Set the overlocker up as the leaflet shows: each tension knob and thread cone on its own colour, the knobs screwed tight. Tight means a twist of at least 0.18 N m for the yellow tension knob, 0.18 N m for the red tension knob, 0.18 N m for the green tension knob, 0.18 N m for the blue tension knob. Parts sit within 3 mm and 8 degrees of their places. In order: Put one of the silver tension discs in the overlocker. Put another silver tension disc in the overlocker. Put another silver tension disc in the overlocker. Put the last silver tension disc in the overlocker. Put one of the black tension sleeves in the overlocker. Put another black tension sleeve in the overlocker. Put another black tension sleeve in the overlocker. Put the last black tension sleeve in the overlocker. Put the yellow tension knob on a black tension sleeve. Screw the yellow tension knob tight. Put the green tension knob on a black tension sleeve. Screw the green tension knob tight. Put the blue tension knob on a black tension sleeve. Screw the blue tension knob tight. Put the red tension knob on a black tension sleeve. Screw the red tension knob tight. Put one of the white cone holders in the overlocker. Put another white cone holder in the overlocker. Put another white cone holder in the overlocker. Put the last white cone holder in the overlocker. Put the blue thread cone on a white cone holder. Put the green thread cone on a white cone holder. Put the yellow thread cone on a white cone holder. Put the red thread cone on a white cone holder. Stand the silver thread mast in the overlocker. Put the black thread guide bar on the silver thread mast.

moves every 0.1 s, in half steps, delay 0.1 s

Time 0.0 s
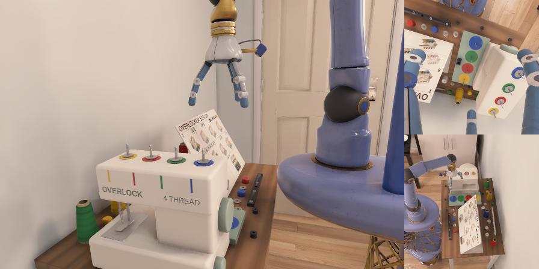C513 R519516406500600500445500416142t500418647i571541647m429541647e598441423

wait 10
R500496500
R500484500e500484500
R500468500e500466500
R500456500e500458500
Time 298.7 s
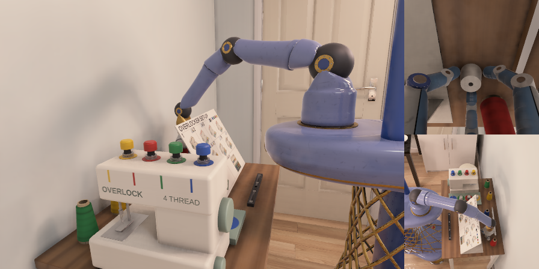C513 R485599516500600500436500577042t500471647i525514647m475514646e536480486

hold
Rt500506500i495498500m504498500
hold
Rt500506500i495497500m504498500
Rt500506500i496497500m504498500
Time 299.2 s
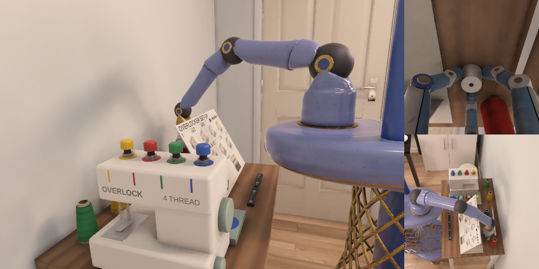C513 R485599515500600500436500577032t500477647i521512647m479512646e536480486

Rt500506500i496497500m504498500
Rt500502499i497498499m502499499
Rt500505497i492495496m507495496
Rt500510495i487492493m512492494
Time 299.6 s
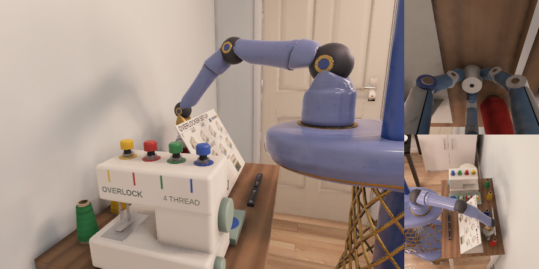C513 R485599515500600500436500577029t500479647i519511647m480512646e536480486

Rt500511495i486492493m514492494
Rt500511495
hold
hold
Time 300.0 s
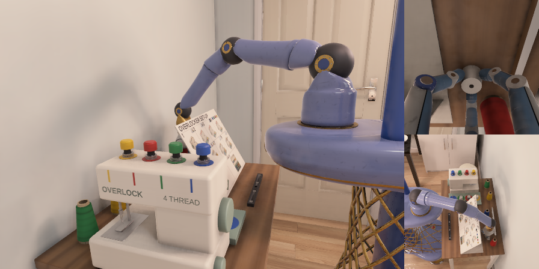C513 R485599515500600500436500577027t500480646i518511646m480511646e536480486

R500492500
R500482500
R502462499
R500442500
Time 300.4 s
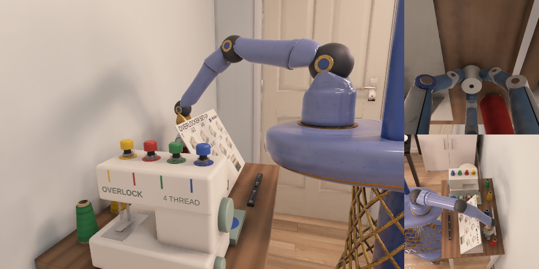C513 R485595516500600500436500577027t500480646i518511646m480511646e537476486

R500420500
R500404500e525436494
R502396499
R504394499
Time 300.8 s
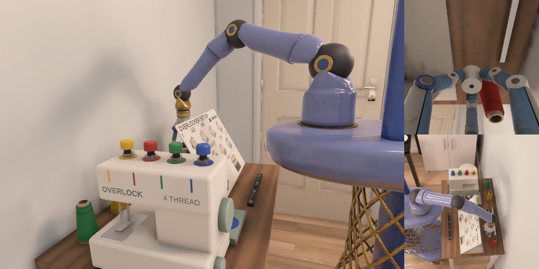C513 R485578515500600500436499577027t500480646i518511646m480511646e540466485

R502392493
R503392491
R504396486
R506396479499498498500
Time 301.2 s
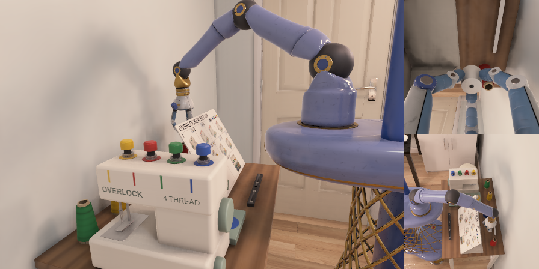C513 R486552513499600500436499577027t500480646i518511646m480511646e548448478

R508398468499490498500
R512402458497482499500
R516412446497470499500
R520422432499462498500
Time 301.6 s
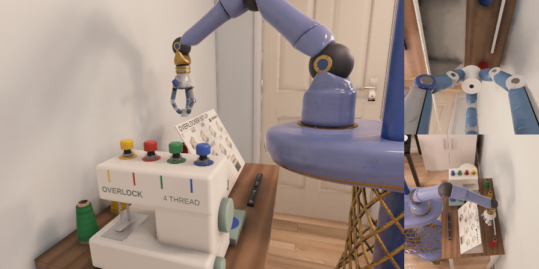C513 R488533506499600500429499570027t500480646i518511646m480511646e553438472

R523442417499458498500e544450460
R527460407497456499500
R528480405497458499500
R528498398499458498500
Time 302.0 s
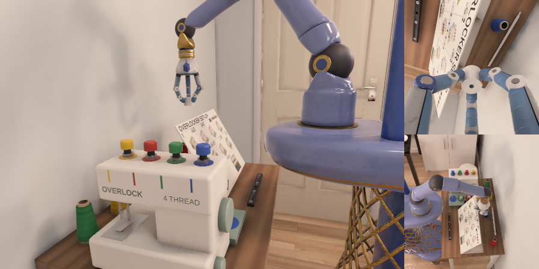C513 R494521485499600500409499541027t500480646i518511646m480511646e565425460

R530514398499456498500
R528524400497456499500
R527532403497458499500
R527538403497458499500
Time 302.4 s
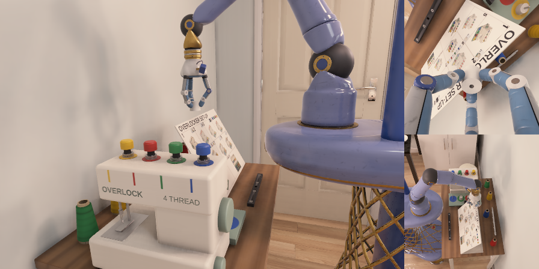C513 R500526463499600501400499509027t500480646i518511646m480511646e569420452

R526542405499458498500t500510496m514492493
R527546409499458498500
R527548409497458499500
R526548412498458501500
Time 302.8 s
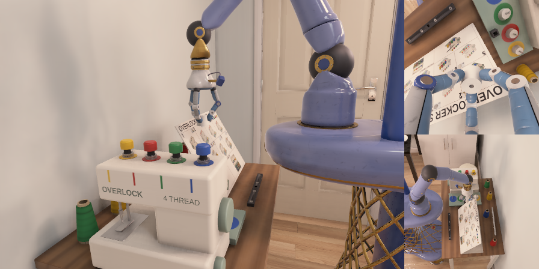C513 R506535445500600501402500481027t500480646i518511646m480511646e568419448

R526550412498458501500
R524552412498458501500
R524556412500458500500
R525558414499458498500
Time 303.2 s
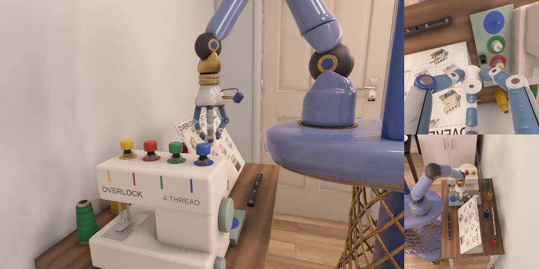C513 R512548423500600501415500447027t500480646i518511646m480511646e559422444

R522562419497458499500
R521568424498458501500e433536469
R520574432500460500500e432542459
R517576444500462500500
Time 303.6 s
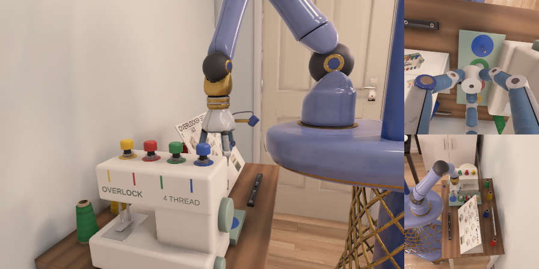C513 R517563407501600501436501423027t500480646i518511646m480511646e544430437

R511568463499470503500
R505552482499480503500
R502530493500490500500
hold
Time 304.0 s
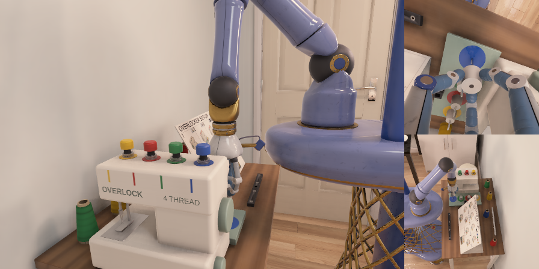C513 R518575401501600500449501414027t500480646i519511646m480511646e535437428

hold
hold
R500500500
R502502499
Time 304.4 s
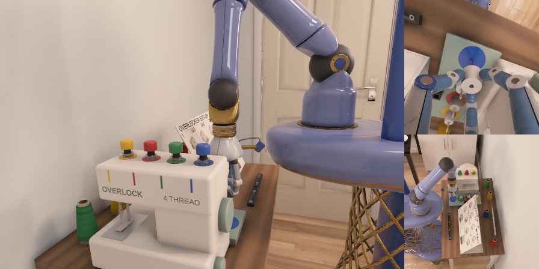C513 R518575401500600500449501414027t500480646i519511646m480511646e535437428

R504504499
R502508499
R502510499
R502510499
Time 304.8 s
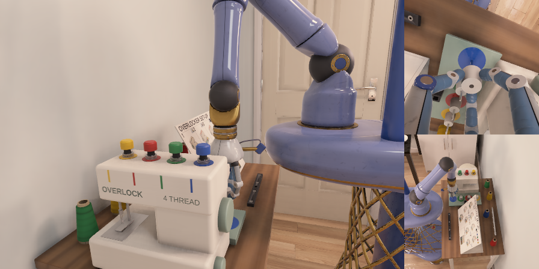C513 R519577401500600500449501414027t500480646i518511646m480511646e534438426

R500510500
R498510501
R500510500
R502510499
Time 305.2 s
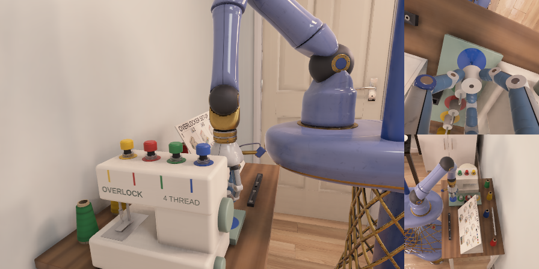C513 R519579401500600501449501414027t500480646i518511646m480511646e533440425

R500510500
R500512500
R503512501
R500510500
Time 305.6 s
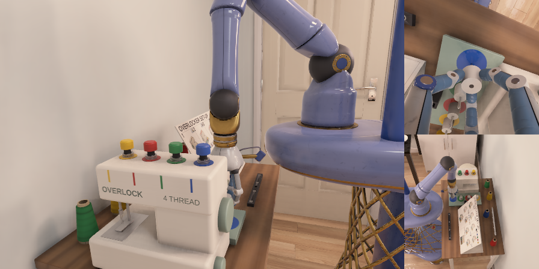C513 R519582401500600501449501414027t500480646i518511646m480511646e532442422

R500510500
R500510500
R500510500
R500510500
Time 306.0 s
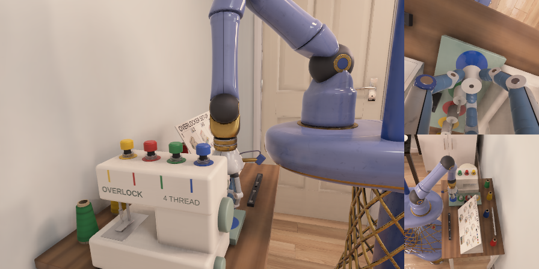C513 R519584401500600501449501414027t500480646i518511646m480511646e530443420

R500510500
R500510500
R500510500
R500510500
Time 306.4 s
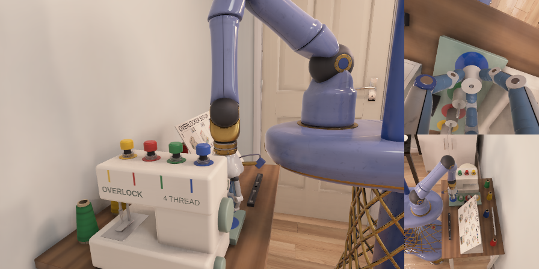C513 R519587401500600501449501414027t500480646i518511646m480511646e529445418

R502510499
R502510499
R500510500
R500510500
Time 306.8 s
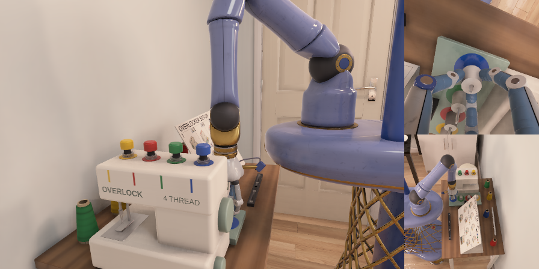C513 R519589401500600501449501414027t500479646i518511646m480511646e529447415

R500510500
R500512500
R500512500
R500510500
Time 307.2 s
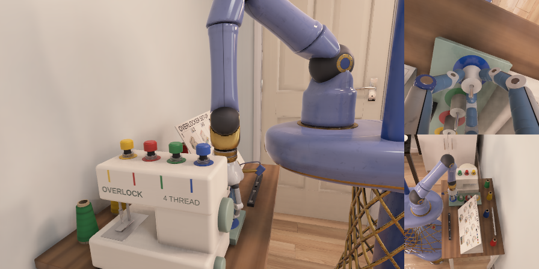C513 R519592401501600501449501414027t500480646i518511646m480511646e528449412

R500508500
hold
R500502500
hold
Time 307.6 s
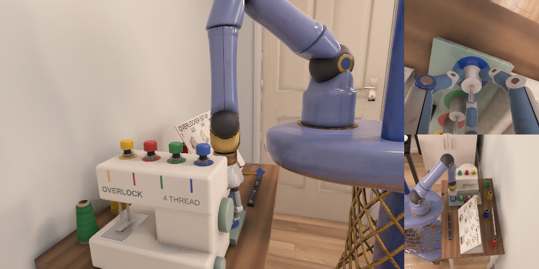C513 R519593401500600501449501414027t500479646i518511646m480511646e528450411

hold
R502498499t500507497i490495496m511494495
Rt500503499i497498499m504498499
R500498500t500499500i501500500m499500500
R500496500t500499500i501501500m499501500
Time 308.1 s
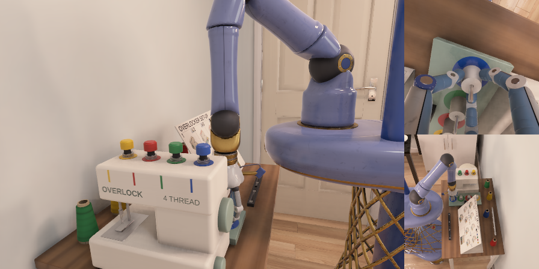C513 R519593401500600501449501414028t500479647i519511647m480511647e528449410

R500490500t500498500i502501500m499501500
R500482500t500498500m499501500
R499464503500498500500t500494500i505502500m496503500
R499442504t500492500i507504500m494503500
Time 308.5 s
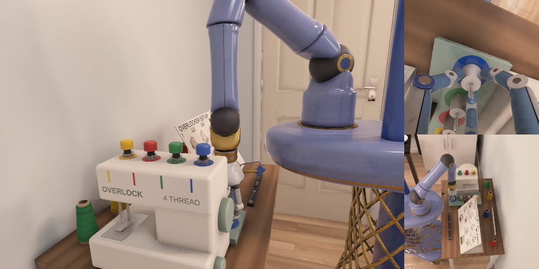C513 R519590401500600501449501414033t500476647i521512647m478513647e529446416

R497420509500496500500
R491404511500494500500
R487398519499492498500m499501500
R481400527499492498500t500499500
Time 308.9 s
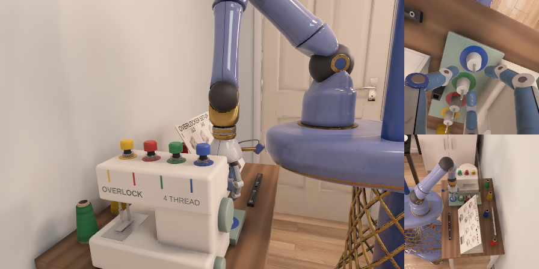C513 R517571403499600501453500412047t500469647i527516647m473515647e540433434

R472402537499492498500e562460574
R466406543499494498500e560468562
R460416551499494498500e554478550
R454422559499492498500
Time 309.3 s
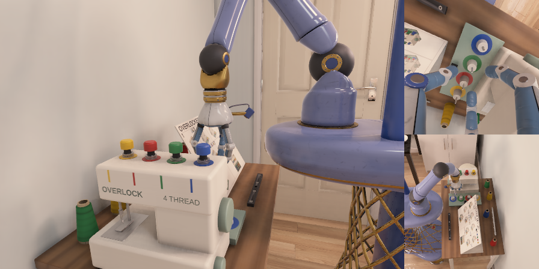C513 R511550411500600501457500410048t500468647i528516647m472516647e554425447

R448432565499492498500
R441440572499494498500
R439450577500494500500
R436458580500492500500
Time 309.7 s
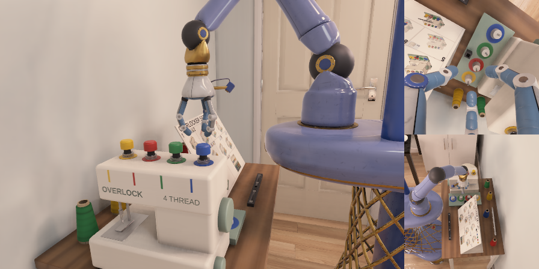C513 R499535426500600500463500407048t500468647i528516647m472516647e559425455

R434468582500492500500
R433476585502494499500
R431488586503494501500
R432500587501494502500
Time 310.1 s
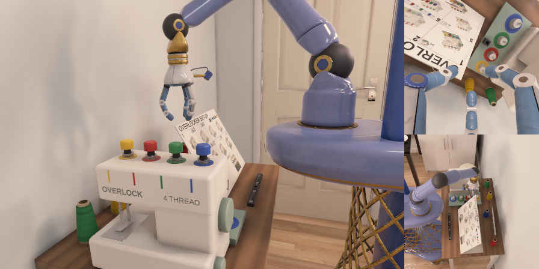C513 R485529444501600500468500405048t500468647i528516647m472516647e555431463

R435520584501494502500
R439540579503492501500
R446564566503492501500e455566536
R454582553501492502500e456570533
